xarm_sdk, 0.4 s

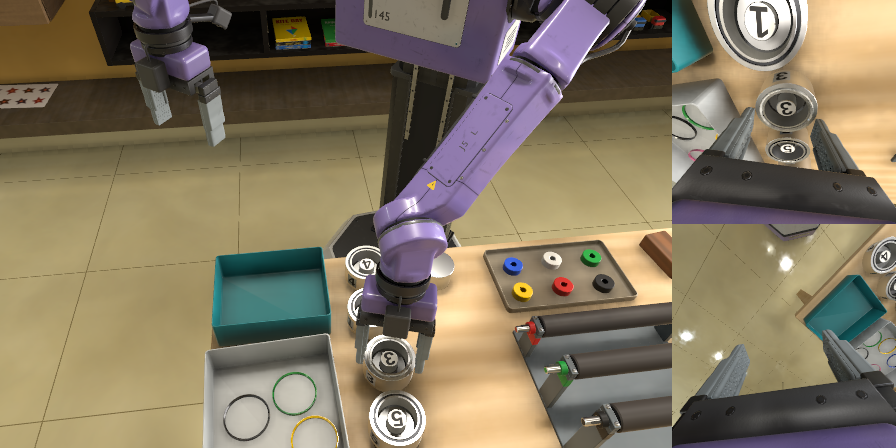R 564 -162 272, 0 0 -100, 0 100 0, 94. L 637 224 57, 24 9 -97, -34 94 0, 73. Camera 978 324 687, -60 -34 -72, -50 87 1
right.set_servo_cartesian([564.2, -162.2, 272.0, 179.9, 0.0, 180.0])
right.set_gripper_position(850)
left.set_servo_cartesian([637.3, 223.5, 57.2, -180.0, 15.0, -160.0])
left.set_gripper_position(659)

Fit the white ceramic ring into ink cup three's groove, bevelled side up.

right.set_servo_cartesian([563.7, -162.2, 272.4, 179.9, 0.0, 180.0])
left.set_servo_cartesian([637.4, 223.9, 129.5, -180.0, 15.0, -160.0])
left.set_gripper_position(850)
